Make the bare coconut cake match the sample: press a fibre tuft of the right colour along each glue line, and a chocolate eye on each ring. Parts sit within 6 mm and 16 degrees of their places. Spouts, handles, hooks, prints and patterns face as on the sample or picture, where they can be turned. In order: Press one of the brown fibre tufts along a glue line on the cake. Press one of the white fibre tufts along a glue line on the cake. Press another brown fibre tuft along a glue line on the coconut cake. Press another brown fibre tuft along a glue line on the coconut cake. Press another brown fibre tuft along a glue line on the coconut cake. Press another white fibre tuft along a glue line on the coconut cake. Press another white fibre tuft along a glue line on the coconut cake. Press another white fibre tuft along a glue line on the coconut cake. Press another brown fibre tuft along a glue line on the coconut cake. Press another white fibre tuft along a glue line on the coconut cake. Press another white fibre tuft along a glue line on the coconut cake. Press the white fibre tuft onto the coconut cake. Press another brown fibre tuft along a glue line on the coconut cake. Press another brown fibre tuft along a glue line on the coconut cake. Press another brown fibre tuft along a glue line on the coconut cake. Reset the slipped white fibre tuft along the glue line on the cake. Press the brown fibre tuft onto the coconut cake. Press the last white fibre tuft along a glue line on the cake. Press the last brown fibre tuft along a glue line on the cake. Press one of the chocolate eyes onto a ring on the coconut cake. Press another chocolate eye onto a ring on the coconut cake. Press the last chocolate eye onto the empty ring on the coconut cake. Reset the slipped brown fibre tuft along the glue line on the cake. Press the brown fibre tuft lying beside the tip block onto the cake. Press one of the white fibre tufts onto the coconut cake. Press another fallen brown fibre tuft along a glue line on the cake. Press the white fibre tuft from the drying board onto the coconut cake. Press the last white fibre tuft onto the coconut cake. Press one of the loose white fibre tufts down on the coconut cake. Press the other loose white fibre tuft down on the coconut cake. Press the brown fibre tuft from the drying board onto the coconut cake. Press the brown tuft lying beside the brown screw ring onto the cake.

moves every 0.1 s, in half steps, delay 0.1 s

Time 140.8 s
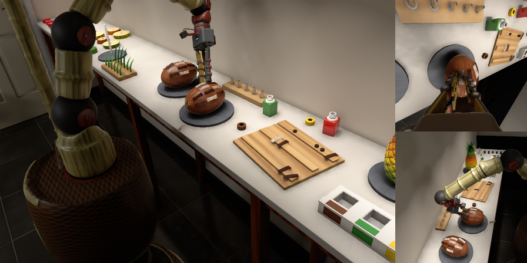C534 R495633540500582443550451429018e438525506

R498478508
R489468503504496501500
R480462491508492502508
R465458466514488504500
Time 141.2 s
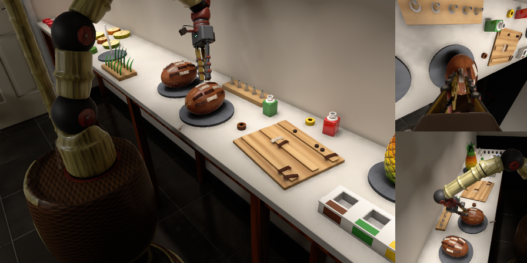C534 R494628541501583445552452429018e435522503

R455462443517482506500
R449470427521478507500
R448482420525478509500
R450498421525476509500
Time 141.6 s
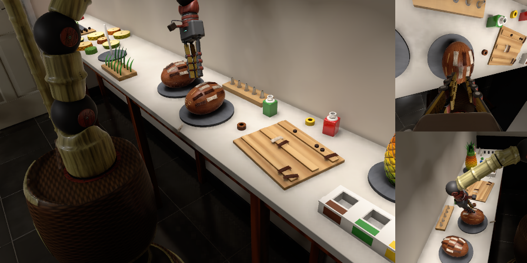C534 R484622528504590457564465431026e420510482

R453512426525476509500
R458530433525476509500
R461544436525476509500
R467560444525476509500
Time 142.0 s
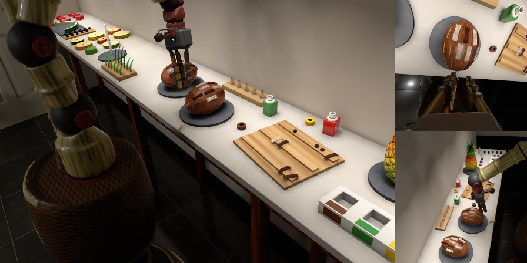C534 R474627513505597477577482439026e406506463

R471570451523476508500
R479574461521478507500
R485570471517482505500
R490556481514488504500
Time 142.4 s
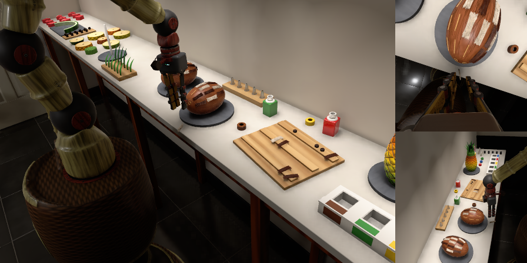C534 R469643504501600494587496451026e404507459

R493538488508492502500
R496520493504496501500
R497508495502498501500
hold
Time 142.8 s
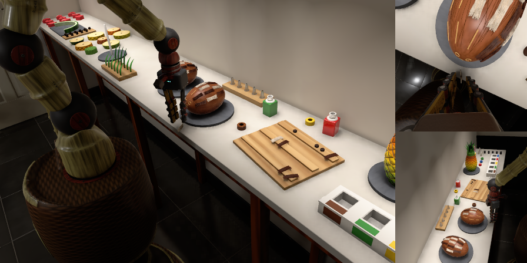C534 R468651502500600500590500456026e406508460

hold
hold
R501498498
hold
hold
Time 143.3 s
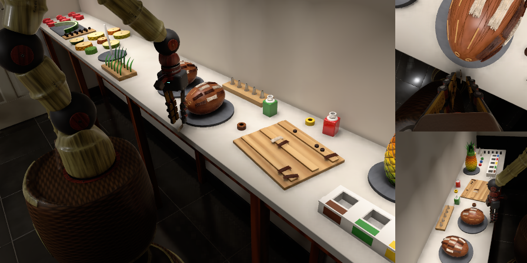C534 R468651502500600500590500456026e406508460

hold
R494512500500500500496
R491526502
R494526500
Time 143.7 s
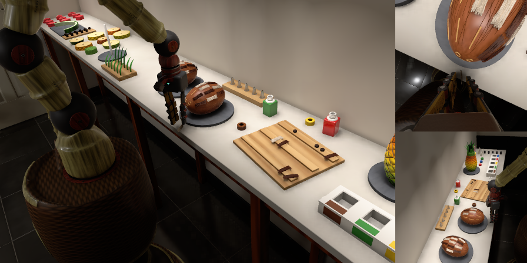C534 R467654502500600500590500456026e408509461

R498516499
R499508498
R499502498
R496500499
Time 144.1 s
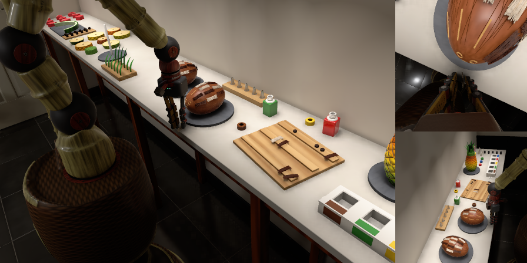C534 R467657502500600500590500456022e410509463

R494498500
R491496502
R492496500
R492498500
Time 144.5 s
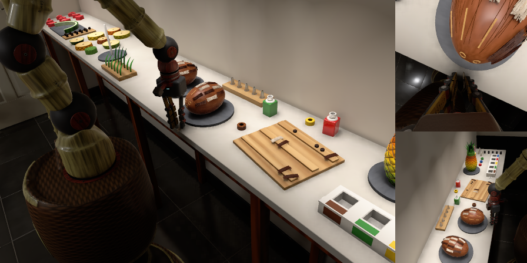C534 R465657503500600500590500456022e409509462

R494498500
R494498500
R494496500
hold
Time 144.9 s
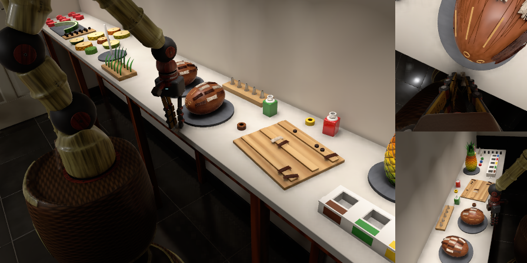C534 R464657503500600500590500456022e409509462

R499494498
R501488496
R501482496
R503484495
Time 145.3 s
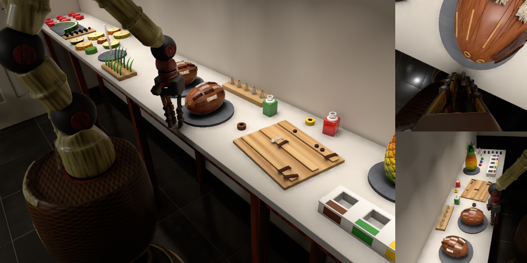C534 R464655503500600500590500456022e407509461

R505490495
R505496495
hold
hold
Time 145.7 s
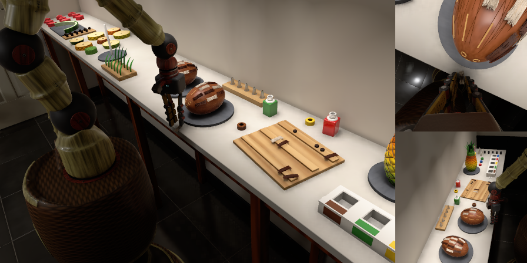C534 R465654503500600500590500456022e407509461

hold
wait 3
R499500496500500500497
R499502496
R499502496
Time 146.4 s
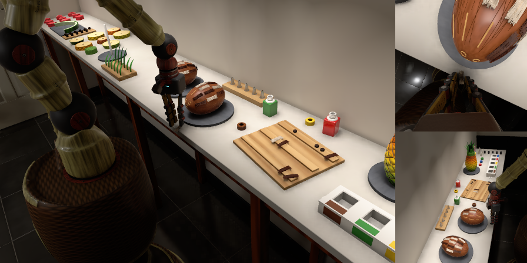C534 R465655503500600500590500456022e408509461

hold
hold
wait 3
R499498498
R499502498
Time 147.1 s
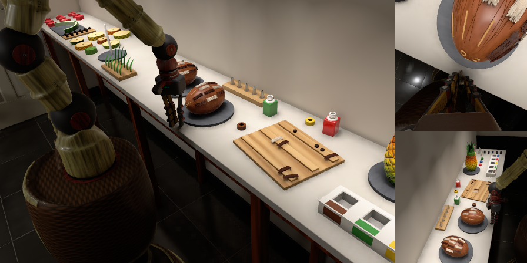C534 R465655503500600500590500456019e408509461

R499504498502500499500
R499504498
R499504498500500500500
R501504498
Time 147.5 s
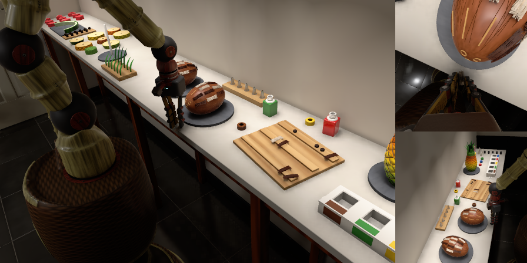C534 R465656503500600501590500456019e408509462

R501502498
hold
hold
hold
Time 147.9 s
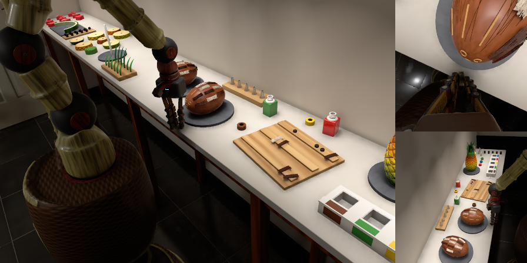C534 R465657502500600500590500456019e409509462

hold
hold
R499500498
R499506498
R499512498
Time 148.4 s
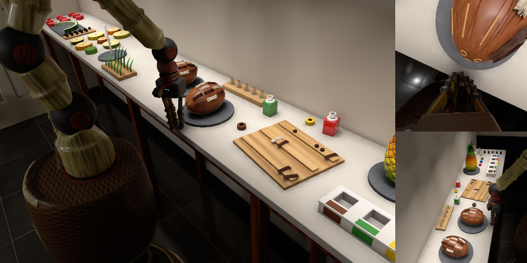C534 R465658502500600500590500456019e409510463

hold
hold
R499498498500500500496
R499496498
hold
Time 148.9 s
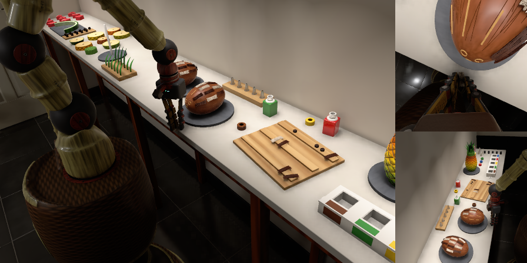C534 R465659503500600500590500456019e410510463

R499494498
hold
hold
hold
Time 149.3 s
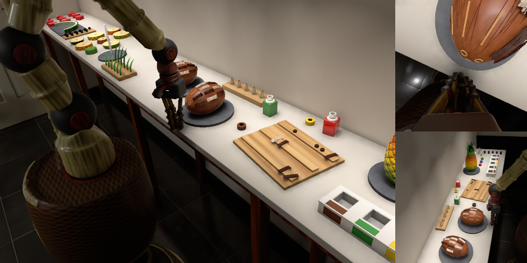C534 R465658503500600500590500456015e409510463

R501498498
hold
hold
R499498498
hold
hold
R499498498500500500494
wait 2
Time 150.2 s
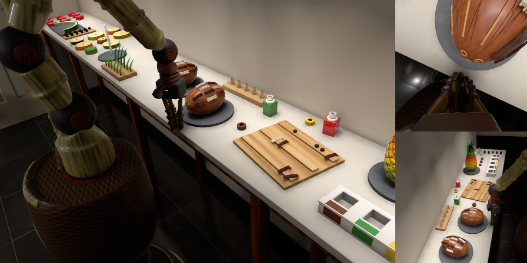C534 R465659503500600500590500456015e410510463

hold
hold
hold
hold
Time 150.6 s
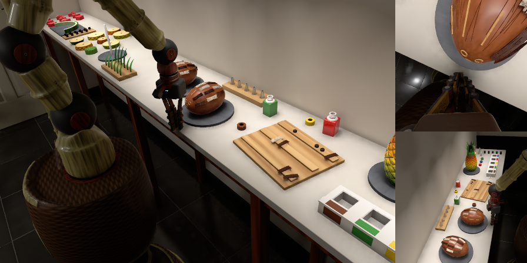C534 R465659503500600500590500456011e410510463

R499498498502500501497
R499496498
R499488496500500500500
R501476498501502498500
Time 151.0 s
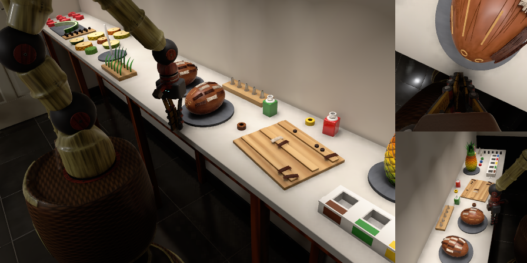C534 R465658502500600500590500456011e409509462

R503462503505508495500
R507450506508514492500
R512444511511520488500
R516442517516522486500
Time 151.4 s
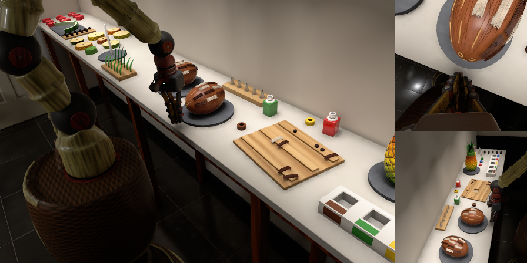C534 R466650504505600504586498449011e403508458

R520444520519526484500
R522446520519528484500
R521446524517528484500
R521448524517528484500
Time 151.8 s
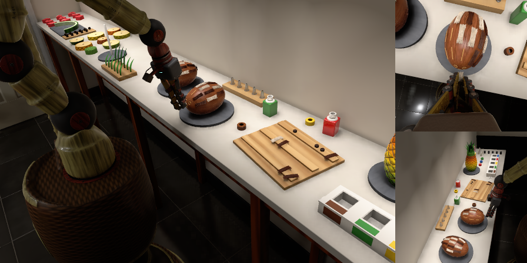C534 R471637509521596516572496431011e390507449

R524452527517524484500
R526458527516522486500
R525474523513518491500
R522490518508512494500
